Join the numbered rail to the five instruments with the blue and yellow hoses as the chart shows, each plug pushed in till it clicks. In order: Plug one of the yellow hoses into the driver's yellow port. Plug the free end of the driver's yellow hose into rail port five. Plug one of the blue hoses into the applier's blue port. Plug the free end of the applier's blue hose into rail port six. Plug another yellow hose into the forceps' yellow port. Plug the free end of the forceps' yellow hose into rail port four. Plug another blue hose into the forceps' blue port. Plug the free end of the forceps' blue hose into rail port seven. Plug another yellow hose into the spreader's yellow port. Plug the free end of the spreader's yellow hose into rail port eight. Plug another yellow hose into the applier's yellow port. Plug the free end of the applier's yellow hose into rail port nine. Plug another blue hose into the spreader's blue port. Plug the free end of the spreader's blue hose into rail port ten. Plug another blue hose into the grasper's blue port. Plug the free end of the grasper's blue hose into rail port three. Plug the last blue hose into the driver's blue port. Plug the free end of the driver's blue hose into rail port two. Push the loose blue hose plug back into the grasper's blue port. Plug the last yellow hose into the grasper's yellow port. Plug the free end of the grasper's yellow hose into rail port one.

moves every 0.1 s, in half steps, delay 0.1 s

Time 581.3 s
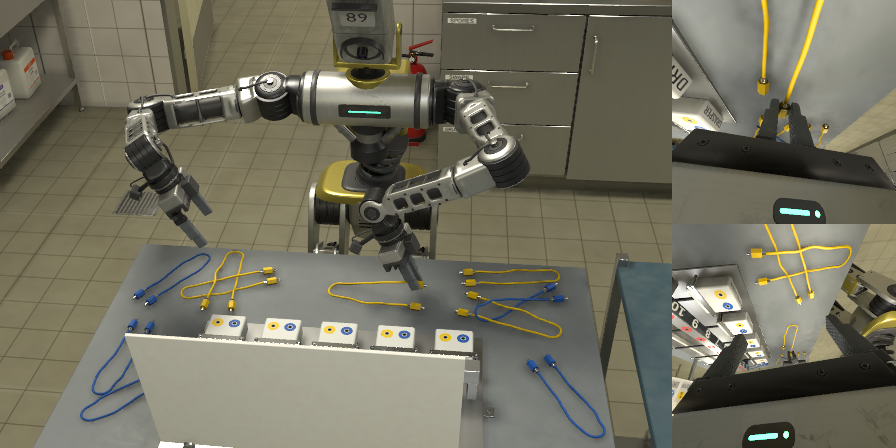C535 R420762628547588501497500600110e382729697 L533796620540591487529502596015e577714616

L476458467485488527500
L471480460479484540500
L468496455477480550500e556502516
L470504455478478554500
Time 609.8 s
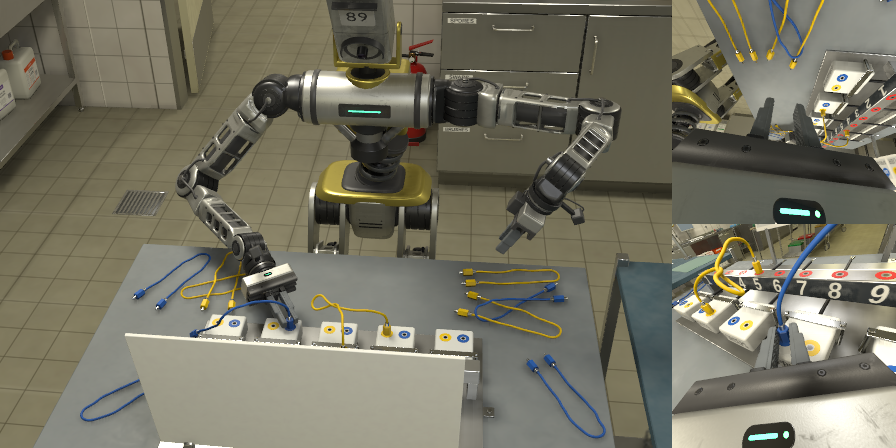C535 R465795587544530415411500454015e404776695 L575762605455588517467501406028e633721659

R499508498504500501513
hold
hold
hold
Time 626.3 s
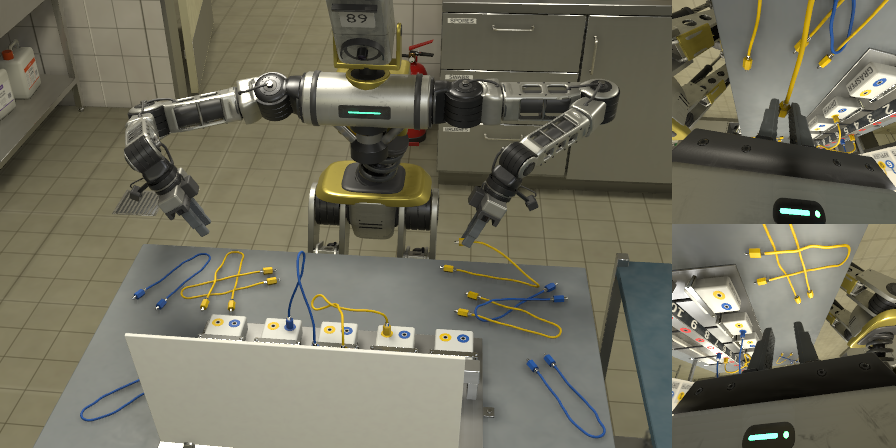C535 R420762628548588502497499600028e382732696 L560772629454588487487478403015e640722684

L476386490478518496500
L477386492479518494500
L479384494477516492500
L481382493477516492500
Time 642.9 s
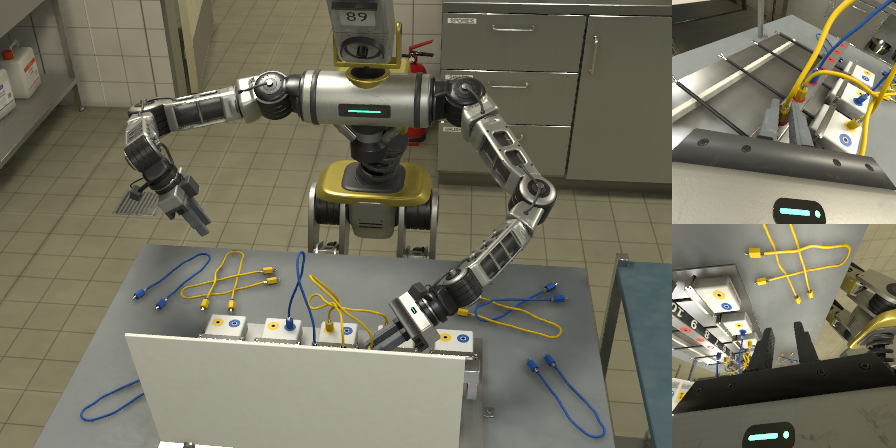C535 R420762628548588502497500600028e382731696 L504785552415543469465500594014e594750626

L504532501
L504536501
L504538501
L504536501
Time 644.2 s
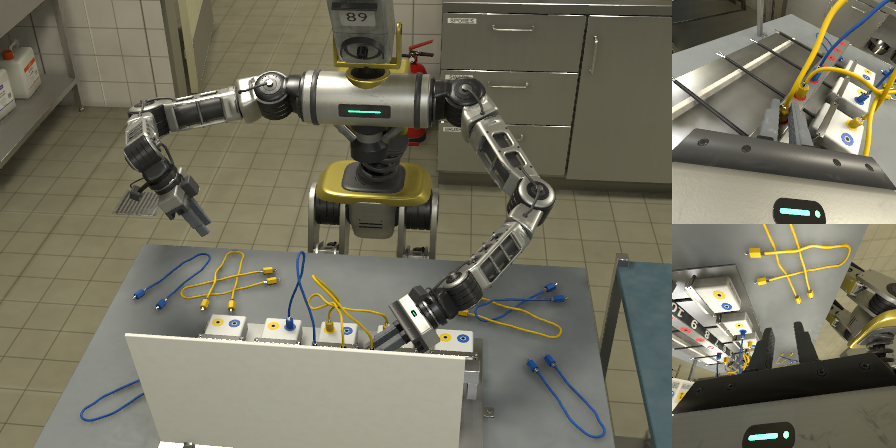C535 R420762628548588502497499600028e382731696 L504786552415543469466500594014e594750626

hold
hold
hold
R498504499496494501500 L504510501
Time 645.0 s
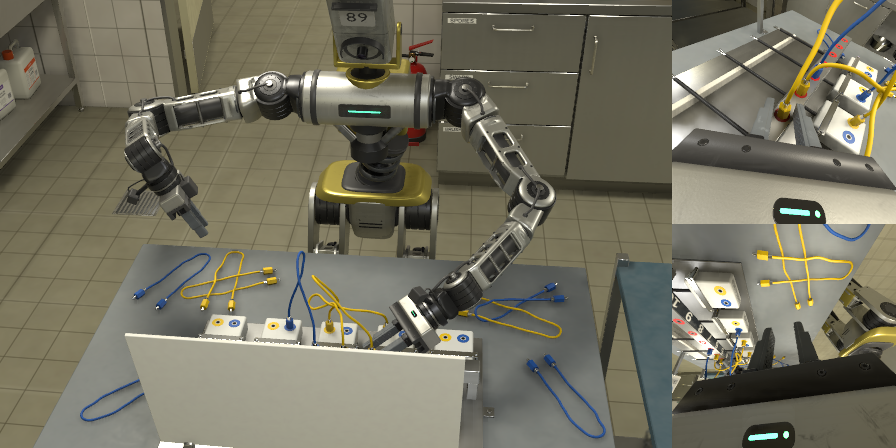C535 R418764628545590500478511597028e382731698 L505787552416545469466500594028e594750626

R481516503470446511500 L523486508
R481516503470444513500 L540472514
R479516503472444513500 L555458520
R478516505472444513500 L564442525
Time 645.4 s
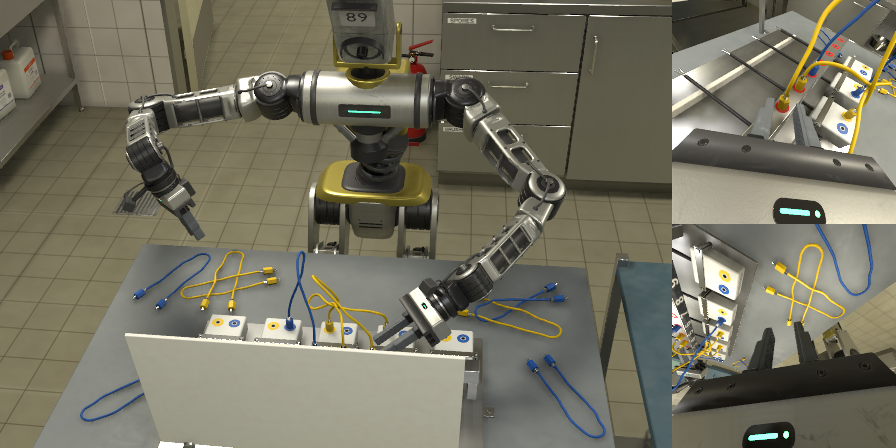C535 R414768629537593497440526575028e381730701 L513781555416545469466500594028e603746629

R480516505472442513500 L568432526502500501500
R479516503474442514500 L568430526504498501500
R479516503477442517500 L563434527510498503500
R479516503477440517500 L555450529522494502500
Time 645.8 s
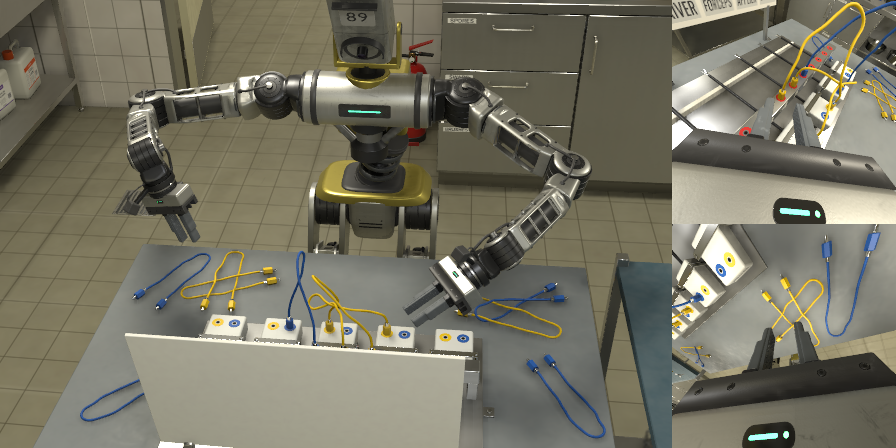C535 R410771630530595493414530541028e381729704 L526768560416545469464498593028e613740635

R479516503479440517500 L548466529537488501500
R479518503479442517500 L541486531549480502500
R481518503481440518500 L537498532557476502500
R481514503483440518500 L533502533560474501500
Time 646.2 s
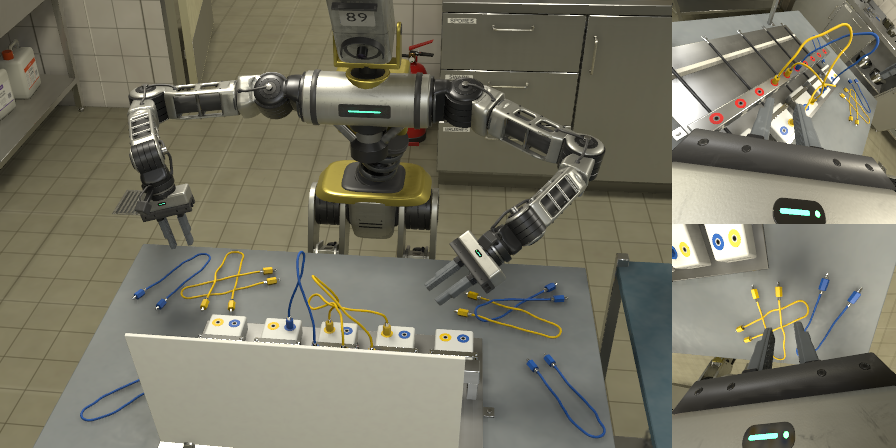C535 R404775631520597488403519488028e381726708 L538762568419554475452465581028e622732642

R478514505485440519500 L533502533562472500500
R479516503485440519500 L534504536563470498500
R479516503486440521500 L534502536559468497500e514474516
R479516503488440522500 L535502534557466496500
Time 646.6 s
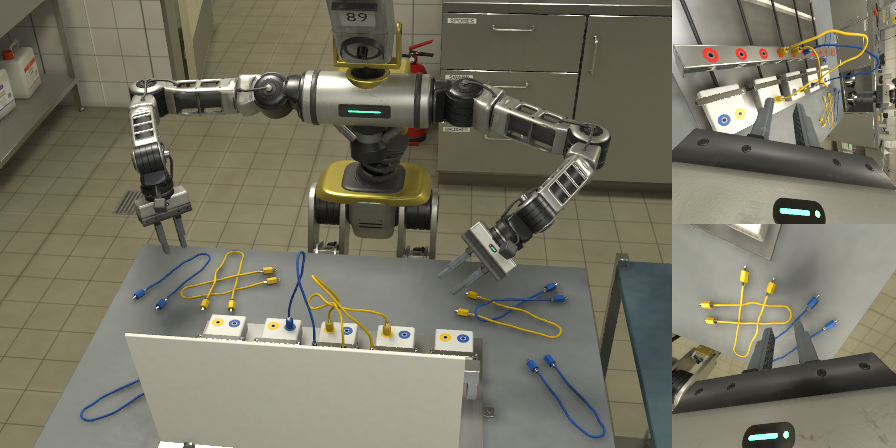C535 R400778631511598484417501444028e381723711 L545762576425564485437436544028e625727645

R479516503490440522500 L535502534557464494500
R478516505490440522500 L535502534558462492500
R479514503492440523500 L535502534556460492500
R479514503494440523500 L535502534554460489500
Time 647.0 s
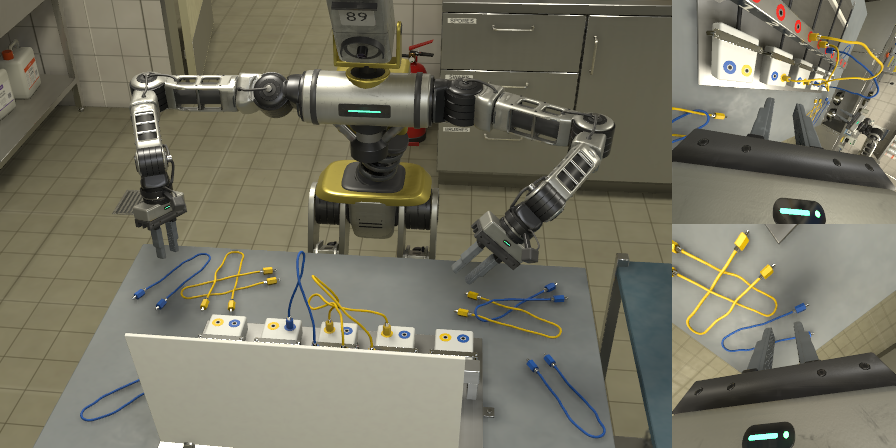C535 R395782632502598480452484414028e381721714 L553763584432573494428431494028e628723649

R481516503496440524500 L535502534553460487500
R480516505496440524500 L535500534551458486500
R478514505498440524500 L535500534549456486500
R479514503499440527500 L535500534548454483500
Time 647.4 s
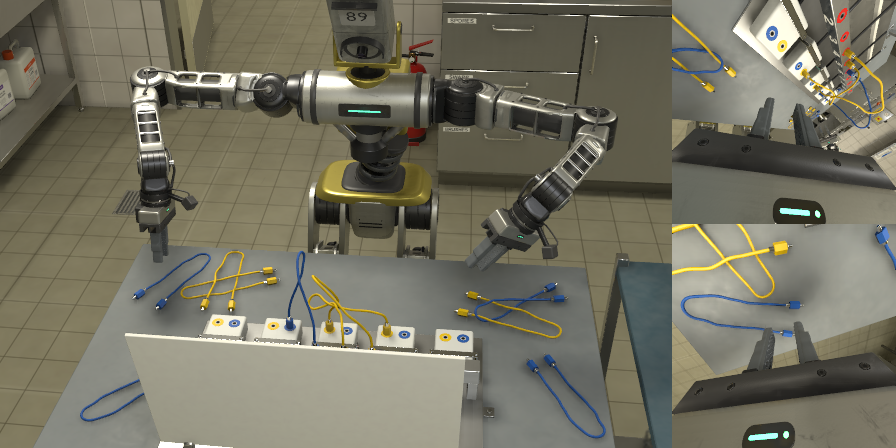C535 R390785633494597477500477403028e381719716 L561763591440580503431450447028e630721652

R479514503501440527500 L535502534546454483500
R480514505501442527500 L537502534546454481500
R481514503503442528500 L537500534542454480500
R479516503505442528500 L535500534536460482500
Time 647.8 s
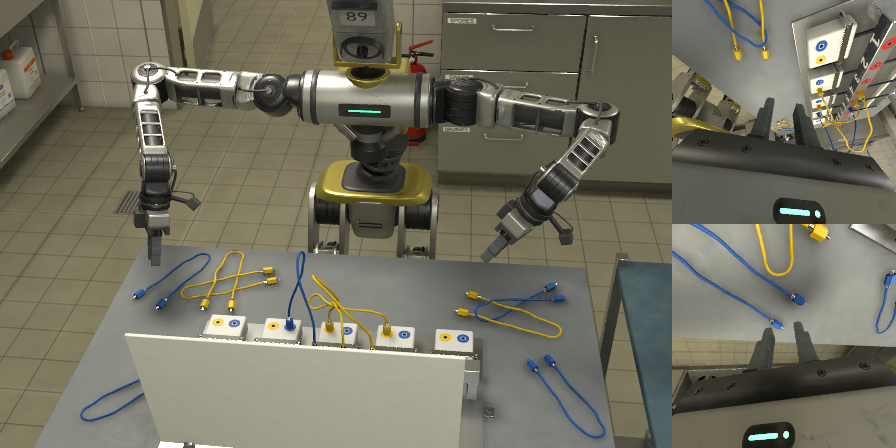C535 R386788634485595473547483413028e382717717 L569763599449585511452483414028e632720656

R476518504506444526500 L533500533529468485500
R476518504504454524500 L528498526519480490500
R477520502503464519500 L518500517509490496500
R479524501503476511500 L508500508
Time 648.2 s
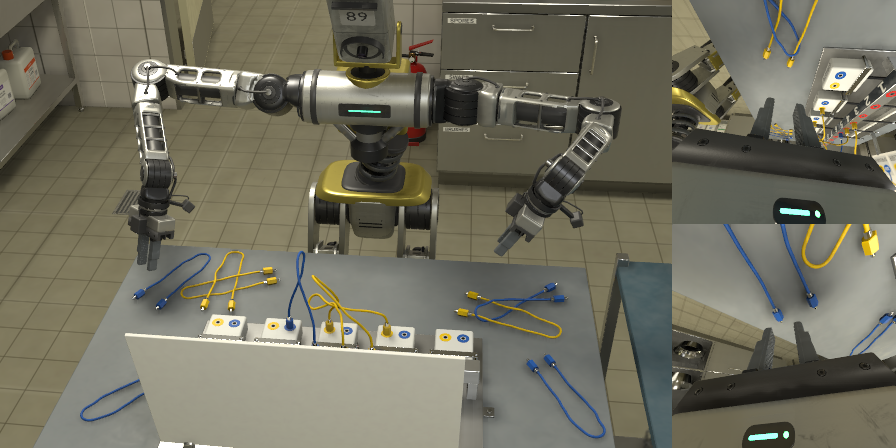C535 R381793634479593470577497436028e382716717 L575763604453587516467500405028e634720660

R484526500503488505500
R490522497501496502500
R495518497 L500500500
R499512498
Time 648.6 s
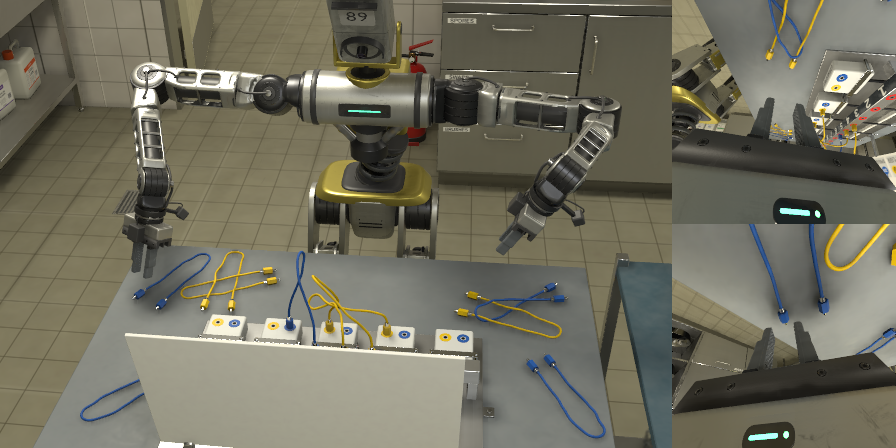C535 R378798634478593470580500440028e382718716 L575763605453587516467500405028e634720660

R499508498
hold
hold
hold
R500508500
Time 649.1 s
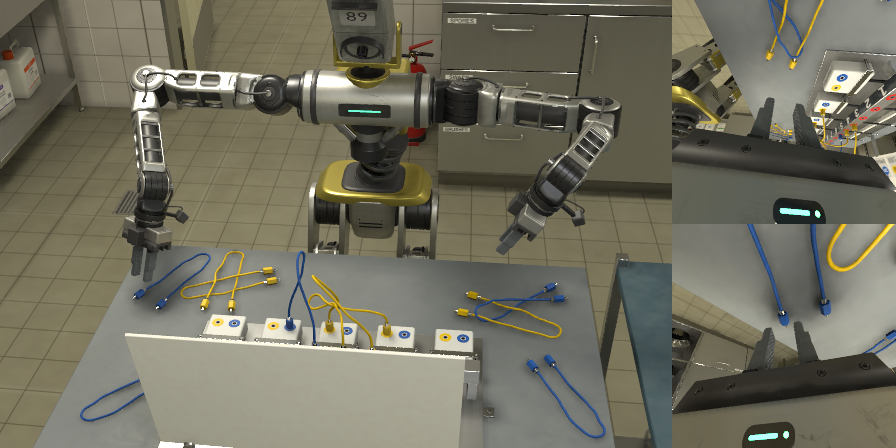C535 R378799634478593470580500440028e381719716 L575763605453587516467500405028e634720660

R499516498
R495528495
R495536495
R496536493
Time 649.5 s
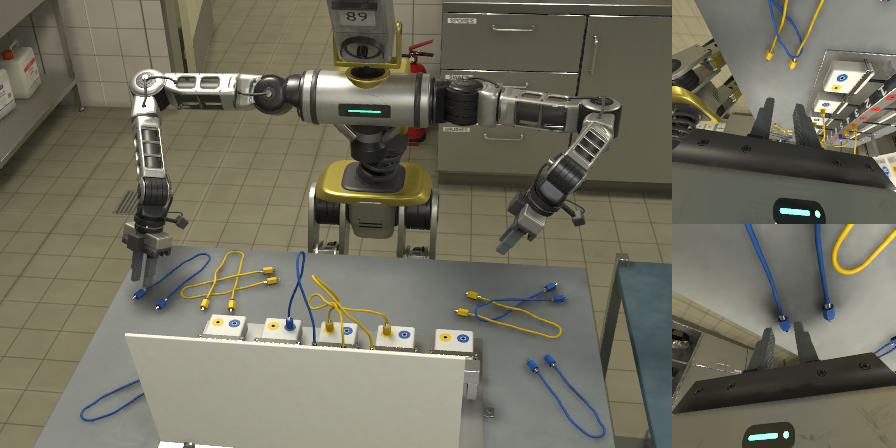C535 R377804633478593470580500440028e381722714 L575763605453587516467500405028e634720660

R494530492
R495522495
R499514498500500500472
R498506499
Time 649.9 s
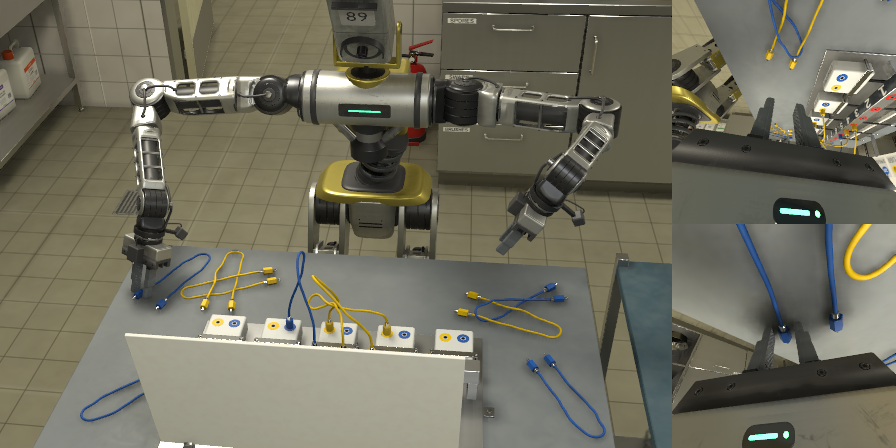C535 R376809632478593470580500440016e381726712 L575763605453587516467500405028e634720660

R498506499
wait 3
R498496499
R500482500500502500500
R501458496498506499500
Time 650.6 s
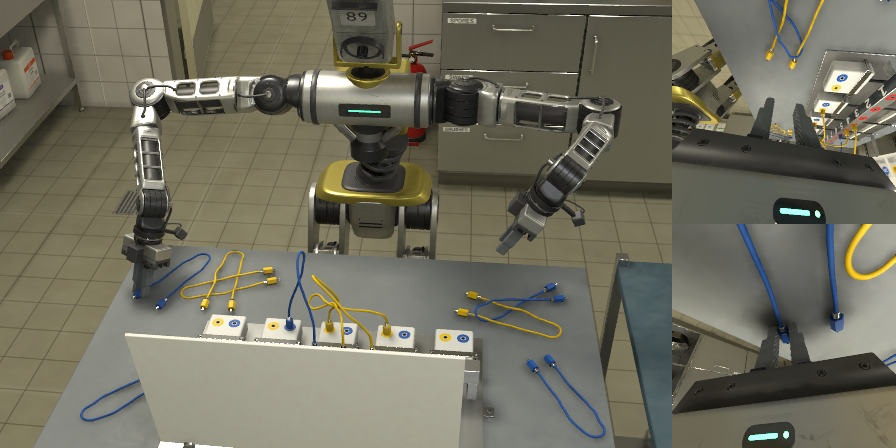C535 R376808632478593470580500439015e381725712 L575763605454587516467500405028e634720660

R503436497495510497500
R505414495491516494500
R508396494487522493500e505462530
R510384492486526492500
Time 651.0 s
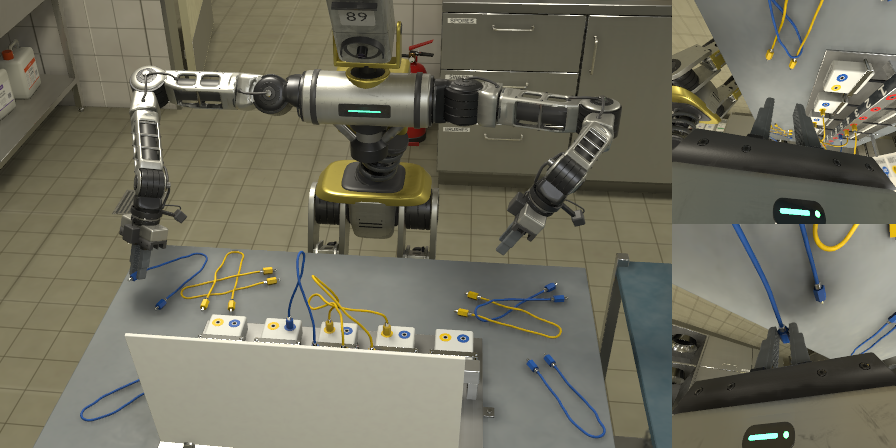C535 R377789630477592467572493431015e382717717 L575763605454587516467500405028e634721660

R509380490484530492500
R509380490484530492500
R509382490484530490500
R508382492484530490500
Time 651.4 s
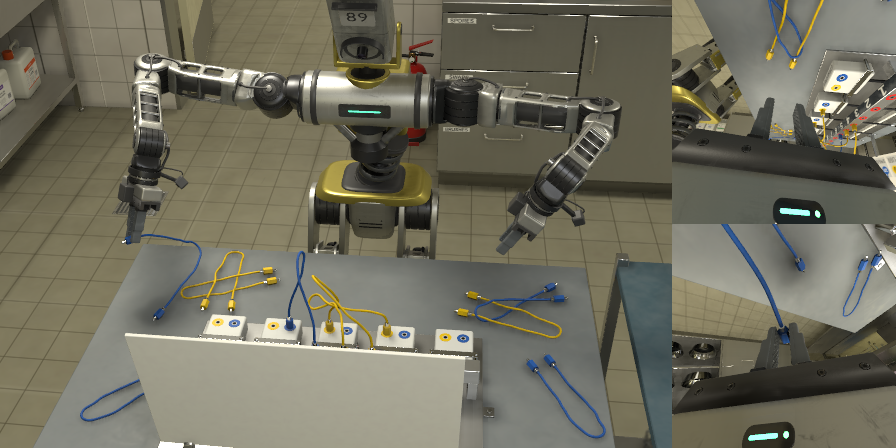C535 R379762628475589461553479418015e383713721 L575763605453587516467500405028e634721660

R506382491482528489500
R506382491482528489500
R506382491483528487500
R510388492483528487500
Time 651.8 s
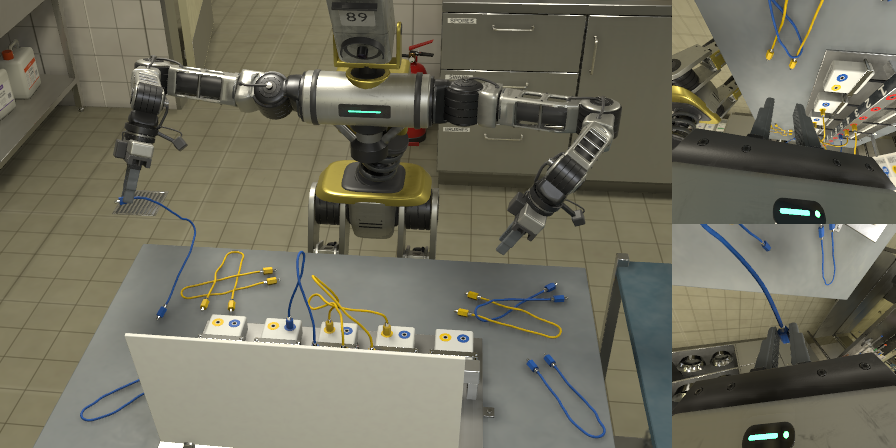C535 R381736627474585455532463413015e382717717 L575763605453587516467500405028e634721660

R520396493483528487500e490554404
R544418491483528487500e498532402
R569442487483528487500
R595466485481528487500
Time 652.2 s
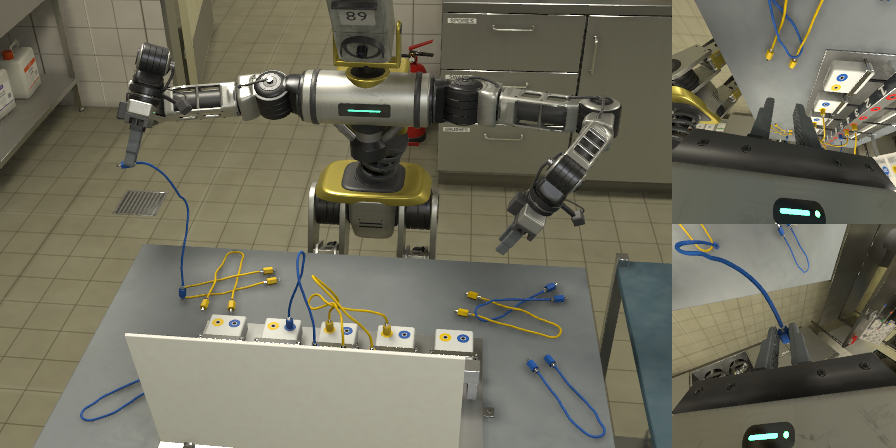C535 R390717625472582449508450414015e381725696 L575763605454587516467500406028e634720660

R611482485481528485500
R621490488482526483500e510446461 Le498500499
R623492488480524482500e515438458
R623494486480524480500e525438442
